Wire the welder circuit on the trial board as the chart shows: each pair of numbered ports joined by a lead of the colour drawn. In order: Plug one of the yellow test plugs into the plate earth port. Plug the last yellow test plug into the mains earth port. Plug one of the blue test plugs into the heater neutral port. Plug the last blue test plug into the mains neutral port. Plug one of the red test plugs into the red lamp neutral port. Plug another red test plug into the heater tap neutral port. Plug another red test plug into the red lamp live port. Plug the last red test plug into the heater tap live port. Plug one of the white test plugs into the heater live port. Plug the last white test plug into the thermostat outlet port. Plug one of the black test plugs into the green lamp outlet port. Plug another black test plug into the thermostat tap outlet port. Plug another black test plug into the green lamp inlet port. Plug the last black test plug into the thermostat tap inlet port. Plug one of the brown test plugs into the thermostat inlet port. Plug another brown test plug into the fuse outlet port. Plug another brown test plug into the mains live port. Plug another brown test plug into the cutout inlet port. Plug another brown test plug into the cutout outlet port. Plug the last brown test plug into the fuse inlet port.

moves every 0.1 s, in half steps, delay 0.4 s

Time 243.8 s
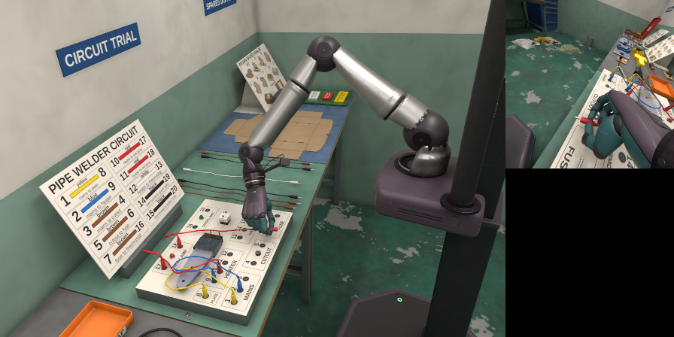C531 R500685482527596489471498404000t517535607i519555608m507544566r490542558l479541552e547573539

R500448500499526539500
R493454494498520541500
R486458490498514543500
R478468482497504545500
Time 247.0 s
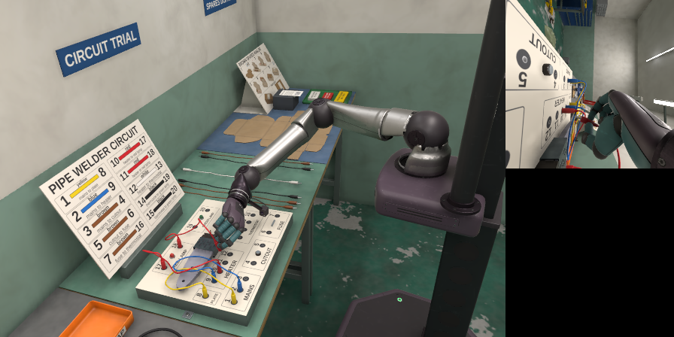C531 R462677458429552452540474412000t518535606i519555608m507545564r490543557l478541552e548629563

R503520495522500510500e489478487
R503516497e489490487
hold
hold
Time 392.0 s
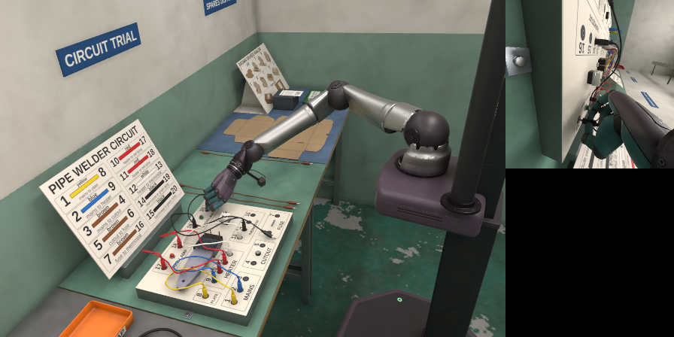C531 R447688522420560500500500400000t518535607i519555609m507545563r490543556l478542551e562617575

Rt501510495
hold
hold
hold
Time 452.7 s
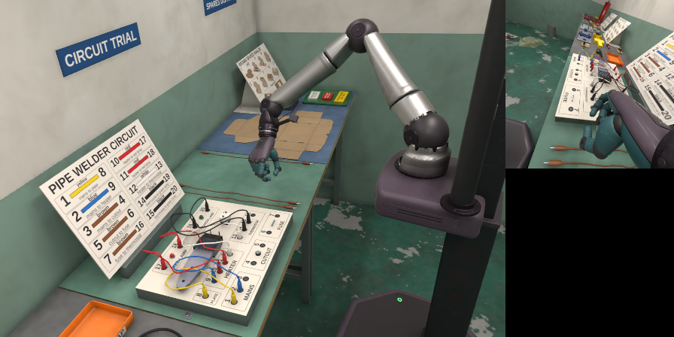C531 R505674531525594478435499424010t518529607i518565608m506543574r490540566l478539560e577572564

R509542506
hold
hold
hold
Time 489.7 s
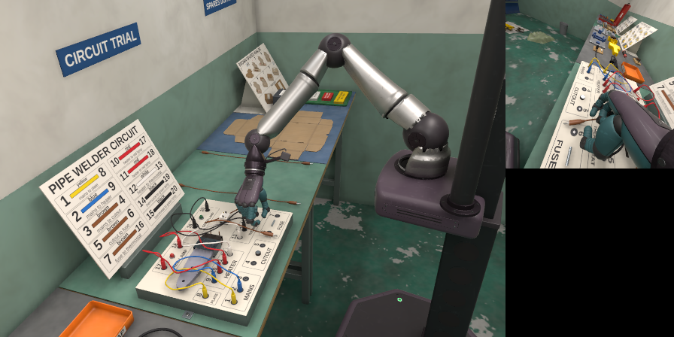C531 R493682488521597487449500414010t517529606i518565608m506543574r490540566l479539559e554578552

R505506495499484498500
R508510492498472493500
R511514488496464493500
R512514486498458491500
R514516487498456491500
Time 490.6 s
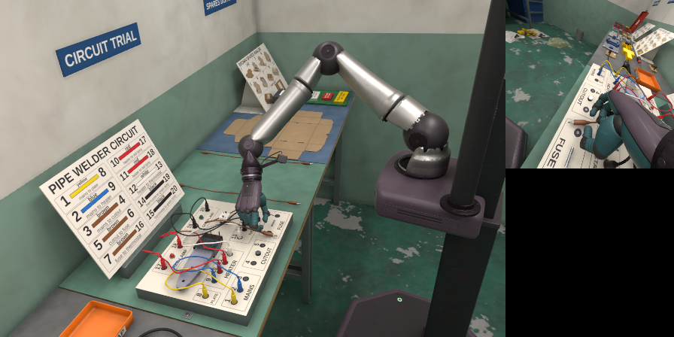C531 R495685486528596491469500405010t517529606i518565608m506543574r490540566l479539559e548584550

R505526497
R502520500
R502512500
hold
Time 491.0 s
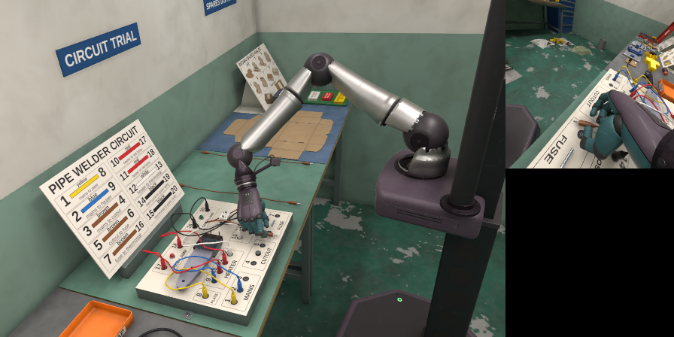C531 R497689484533594497491500400010t517529606i518565608m506543574r490540566l479539559e542591547

hold
hold
hold
Rt500505500i500495500
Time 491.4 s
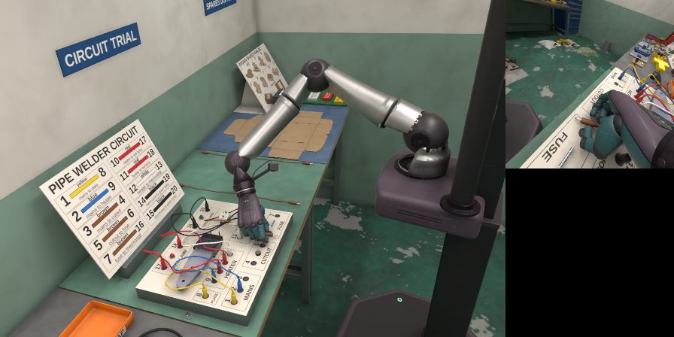C531 R497693484534594498493500400010t517529606i518565608m506543574r490540566l479539559e540593547

hold
Ri500495500
Ri500495500
Rt500501500i501495500
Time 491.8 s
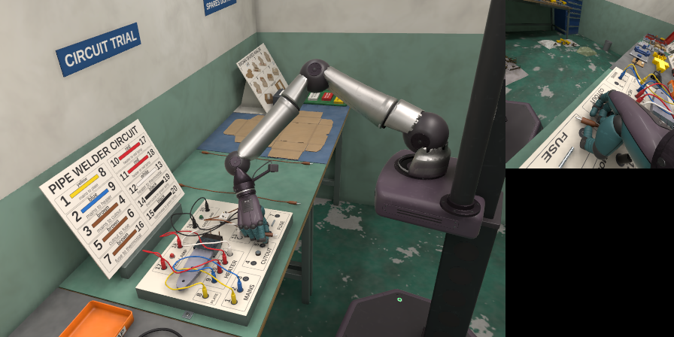C531 R497693484534594498493500400010t517529606i518565608m506543574r490540566l479539559e540594547

Rt500502500i501495500
Rt500499499i500498499
Rt501504497i501495497m500500499r500500498l500500499
Rt501507496i501493496m500500497r500500497l500500497
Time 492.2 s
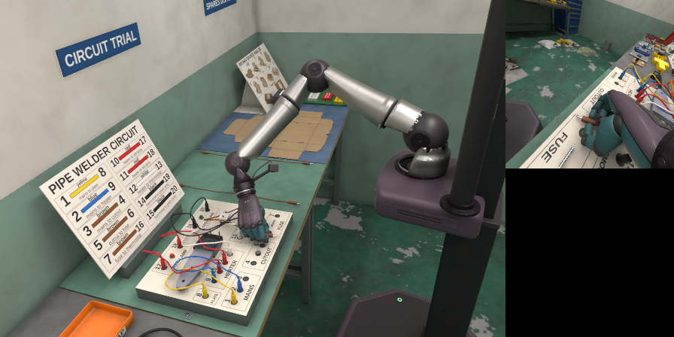C531 R497693484534594498493500400002t517534607i518558608m506543574r490540566l479539559e540593547

Rt501508496i501492496r500500497
R504496501m500500497r500500497l501500497
R504490501m500500497r500500497
R502484500t501508497m500500497r500500497l501501498
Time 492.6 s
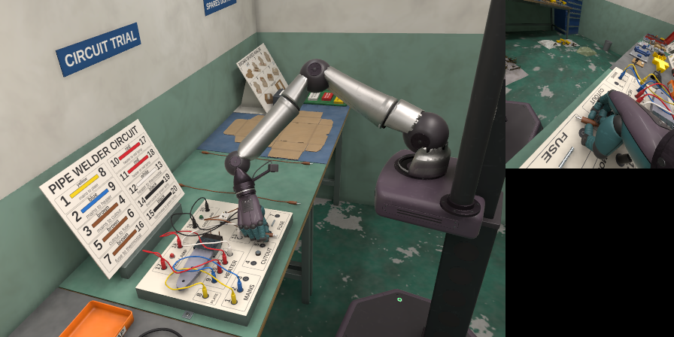C531 R497693484534594498493500400000t518534606i519556607m506543573r490540565l479540559e540593547

R502478500m500500497r500500497l500500498
R502474500
R502468500m500500497r500501497l500500498
R502470500
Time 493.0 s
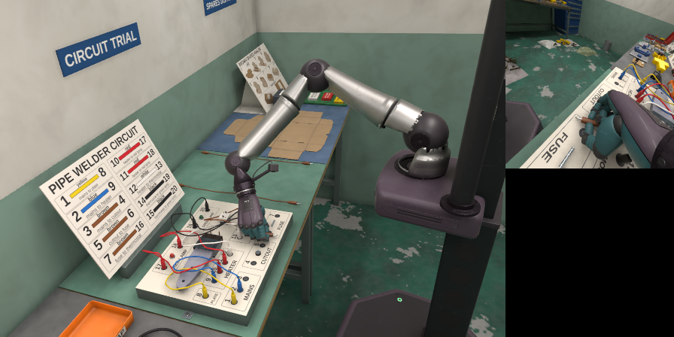C531 R497692484534594498493500400000t518535606i519555607m506544569r490540561l479540555e541593547

Rm500500497l500501498
R504490501
Rm500501498r500501499l500501499
hold
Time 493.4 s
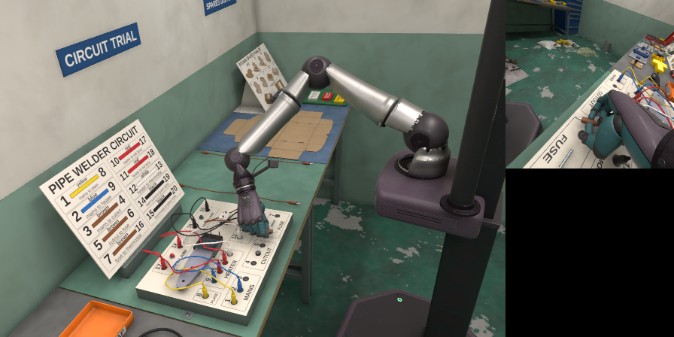C531 R497688484534594498493500400000t518535606i519555608m506544566r490541558l479540553e542590547

R502498500
Rt501508496i502492496r499501499
R501490502499500506500
R501478502497502514500
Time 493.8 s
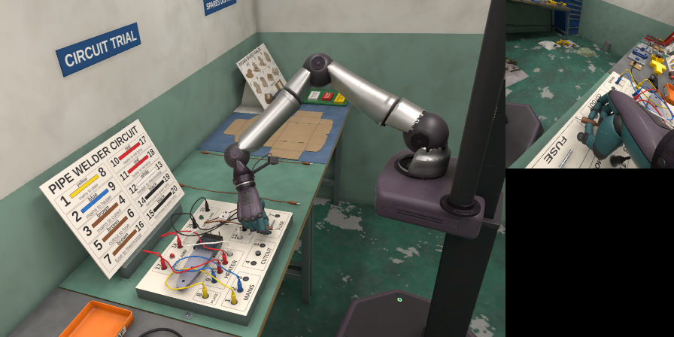C531 R497686484534594498493500400000t518535606i519555608m506545563r490542557l478541551e543589547

R503460503496504524500
R505446503496504534500
R505440505494504542500
R504438507493504546500
R505444512491506545500
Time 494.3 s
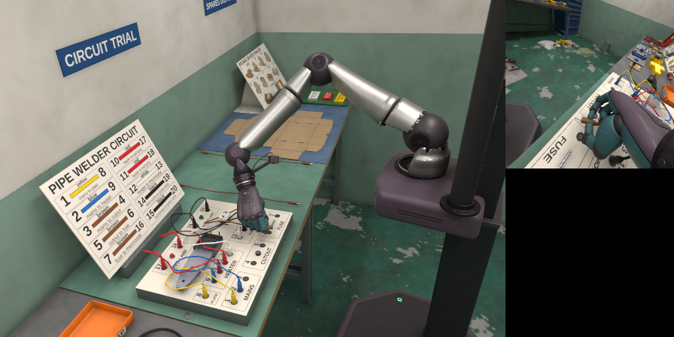C531 R497685484530595497493499400000t518535606i520555608m506545563r489542556l478541551e545586549

R506452516491506545500
R509462521491506545500
R512472528493506546500
R515480532493504544500
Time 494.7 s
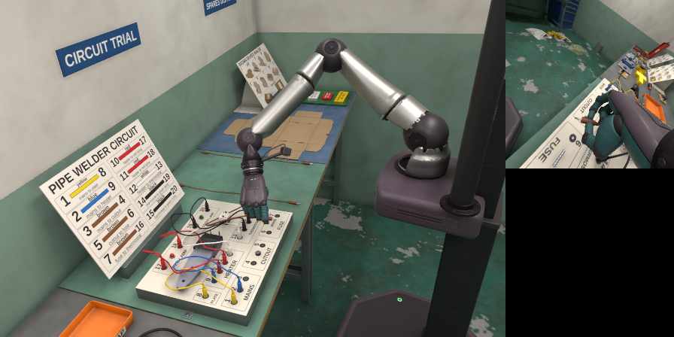C531 R496675485507600493491494401000t518535606i520555608m506545563r489542556l478541551e557578555

R516488537493504544500
R515494539493504546500
R517500541493506546500
R516504545491506545500
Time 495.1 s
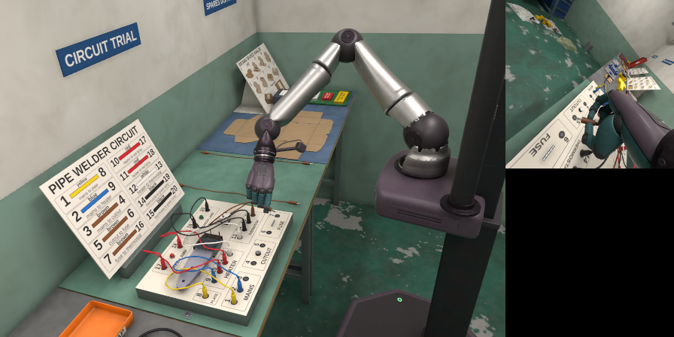C531 R496669488481598489490487401000t518535606i520555608m506545563r489542556l478541551e570577564

R517506546491506545500
R516508545493504546500
R516508545493504546500
R516510545493506546500
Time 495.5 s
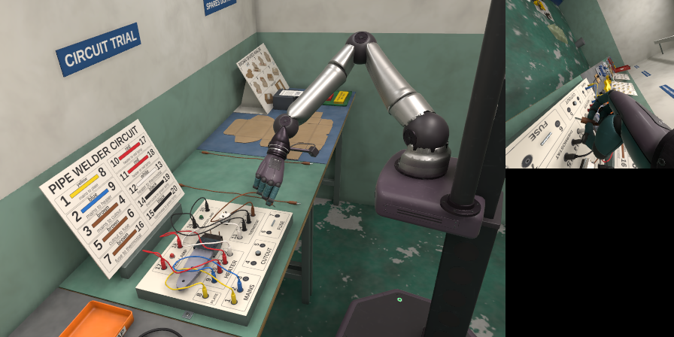C531 R498668494457589486492480402000t518535606i520555608m506545563r489542556l478541551e584586576

R515512547493506546500
R516522543493506544500
R513534540494504540500
R510542527495504528500
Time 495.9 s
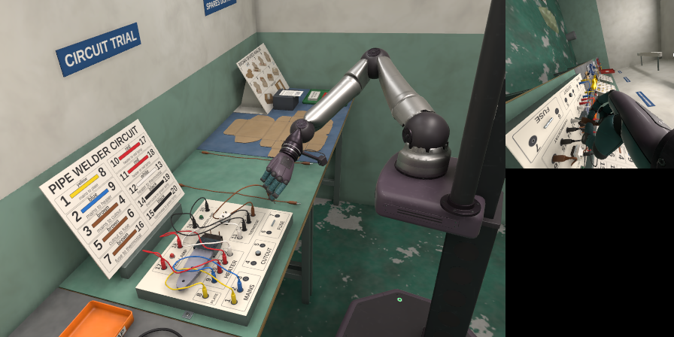C531 R499669502435574483495474404000t518535606i520555608m506545563r489542556l478541551e600607586

R505540514
R501530502t502509496i500491495r500501500
hold
Ri501492495
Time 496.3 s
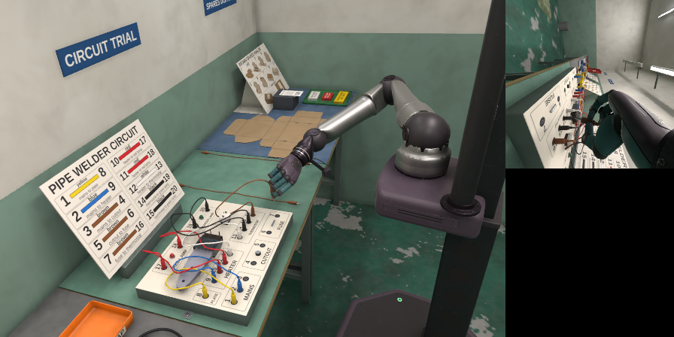C531 R501672509418555483499470405000t518535606i520555608m506545563r489542556l478541551e617634588

hold
hold
hold
hold
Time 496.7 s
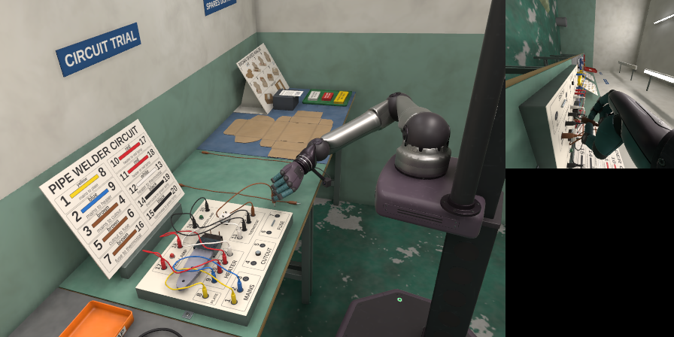C531 R501677511416552483499469405000t518535606i519555608m506545563r490543556l478541551e618639587

hold
R500498498
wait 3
R503502497513500499500
R502508492526498496500
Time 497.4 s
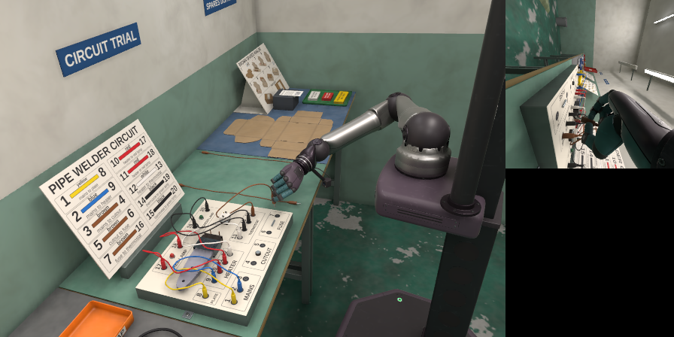C531 R501677510416552483499469405000t518535606i519555608m506545563r490543556l478541551e618639587

R503512488534498494500
R503514488537498493500
R503516488537500493500
R502518490532500494500
R502518492524500496500
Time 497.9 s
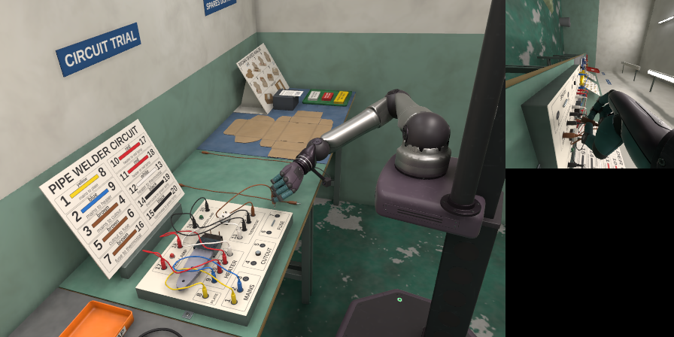C531 R501678510417554487500477403000t518535606i519555608m506545563r490543556l478541551e613629588

R503516497
R502510499
hold
hold
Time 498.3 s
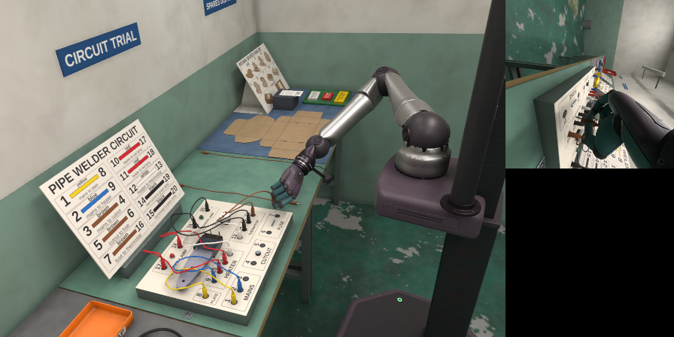C531 R501681509419559498499496400000t518535606i519555608m506545563r490543556l478541551e602610587

hold
R504506499
R504512499
R506514500
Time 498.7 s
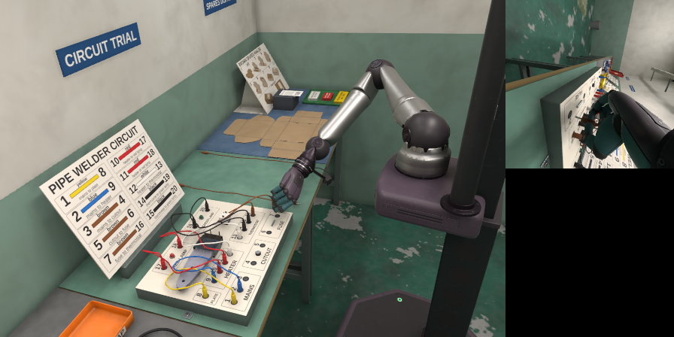C531 R501683509420560500499500400000t518535606i519555608m506545563r490543556l478541551e600609587

R504512499
R504510499
R504508499
R506506500
R506506500
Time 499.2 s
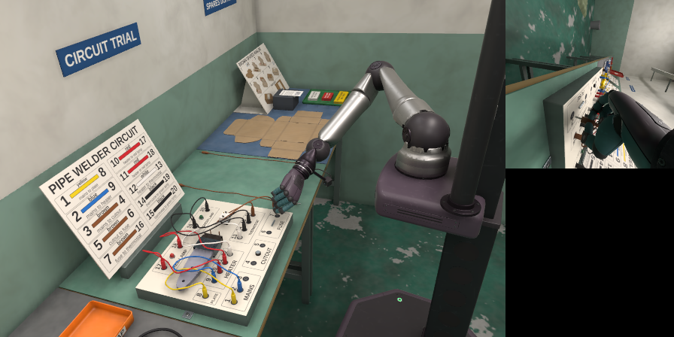C531 R501685509420560500499500400000t518535606i519555608m506545563r490543556l478541551e600611587

hold
R504504499
R508504500
R513506499
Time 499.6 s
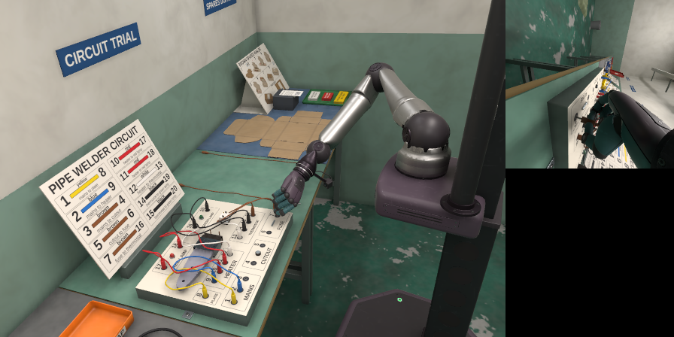C531 R502686509420560500499500400000t518535606i519555608m506545563r490543556l478541551e601612587

R515506500
hold
R506506501
R501506502500500498500
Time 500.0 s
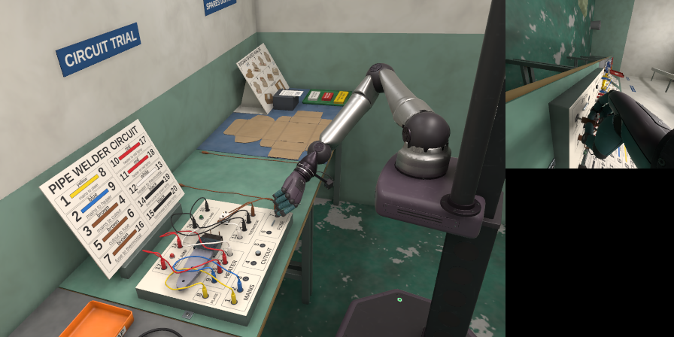C531 R503687509420560500499500400000t518535606i519555608m506545563r490543556l478541551e601612587

R500508502500500492500
R498508500500500484500
R499506498501500478500
R501504496500500473500
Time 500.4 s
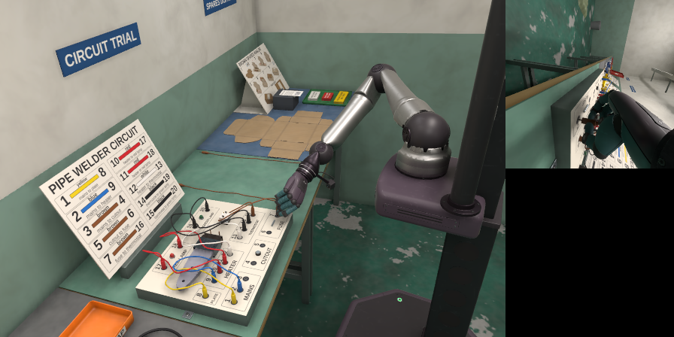C531 R504687509420560500499500400000t517536606i519556608m506545563r490543556l478541551e602613588

R502504499501500471500
R502504500500500473500
R502504500501500480500
hold
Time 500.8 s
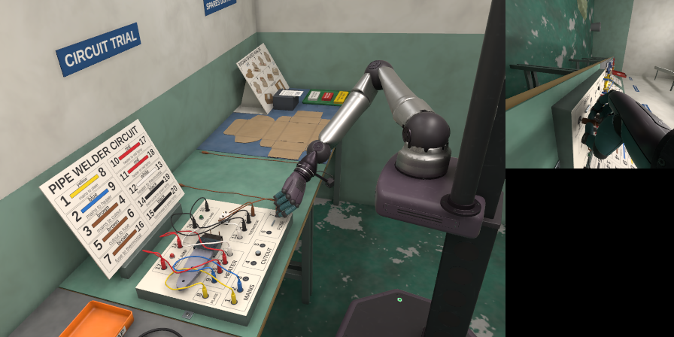C531 R504688509425566500499500400000t517536606i519556608m506545563r490543556l478541551e596605585

R504502501499500496500
hold
hold
hold
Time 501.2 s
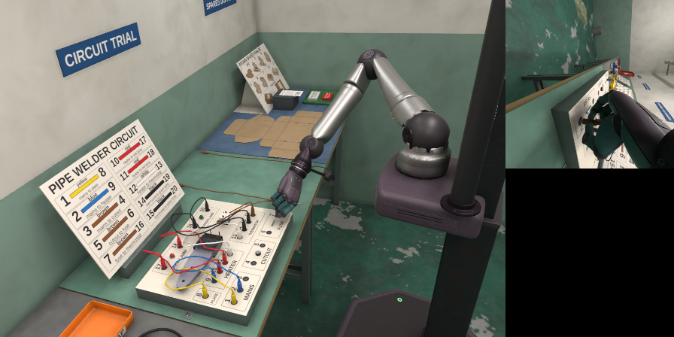C531 R504689509435576501499500400000t517535606i519556608m506545563r490543556l478541551e590597582

Rt501507496i501492495m500500501
R502500499t501501500i500499498m500499505r500500503l500499501
Rt500495501i499507499m500500506r501496506l501498506
R502500499500500498500t501493501i499509500m500499510r500498505l501498507
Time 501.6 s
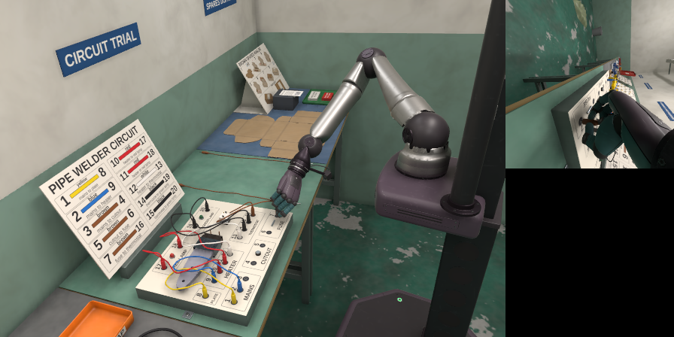C531 R504689509436576500499500400000t517535606i518556608m506545563r490543556l478541551e591597582

R500496500500500484500t501493500i499509500r500499504l501499506
R500490500499500469500t500496500r500500504e457438465
R496486499500500459500t500499500i500501500r500500504l500500502e441420448
R497484497501500453500r500500505e436422443
R494484499499500452500m499501501r500500505e436434443
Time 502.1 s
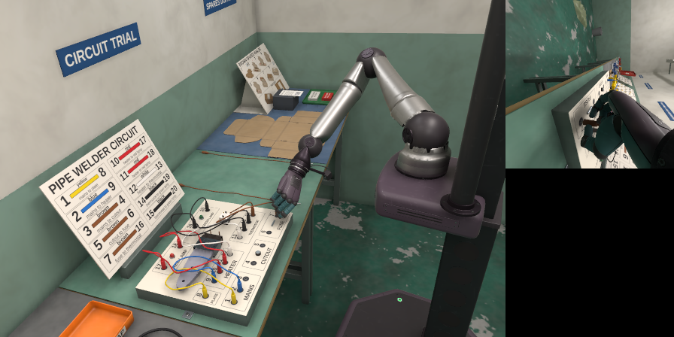C531 R504689509437578500499500400010t518529607i518565608m507543573r490541562l479539558e590596582

R494482499500500451500r500500504e438446443
R494484499500500451500
R495484497500500451500
R494486499500500451500
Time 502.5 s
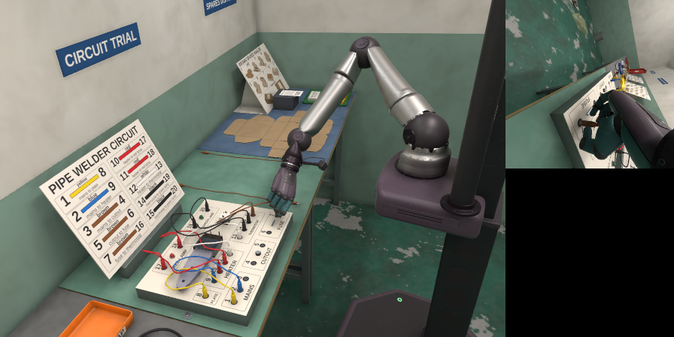C531 R505687509458591500500500400011t518528607i518566608m506543574r490540567l479539560e580584574

R496486499501500453500
R498490500500500467500m501500500r500500499
R500494500500500482500r500500498
hold
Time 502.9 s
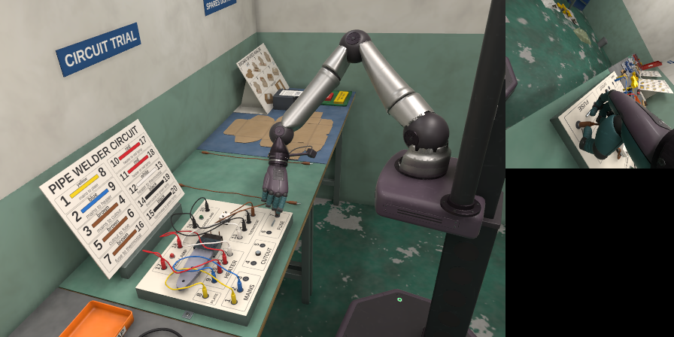C531 R505685508485599500500500400012t518528607i518566608m506544575r490540569l479539560e571578565

Rr500500498
Rr500500498
hold
hold
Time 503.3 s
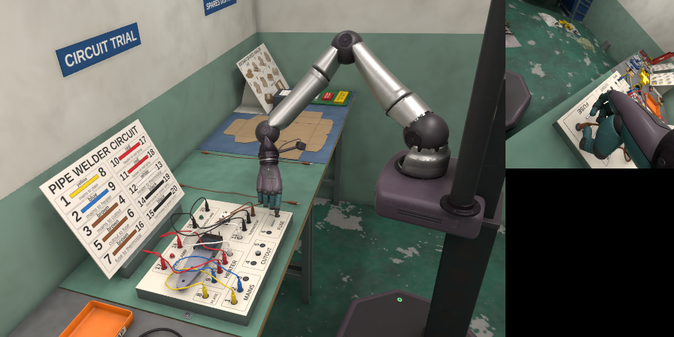C531 R505684508500600500500500400012t518528607i518566608m507544575r490540568l479539560e565578562

hold
hold
Rm499499500
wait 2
R499500504t500505500i500495500
R495500505m500501500
Ri501495500
Ri501495500
Rt500501500i501495500
Rt500502500i500495500
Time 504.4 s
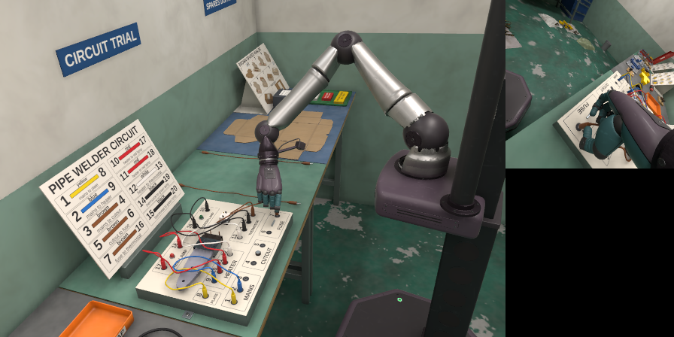C531 R505684509500600500500500400008t518531607i518563608m506543574r490540566l479539560e565578562

Rt500503500i500495500
Rt500503500i500495500
R506500501t500503499i501495499
R510504500t500503500i501495499
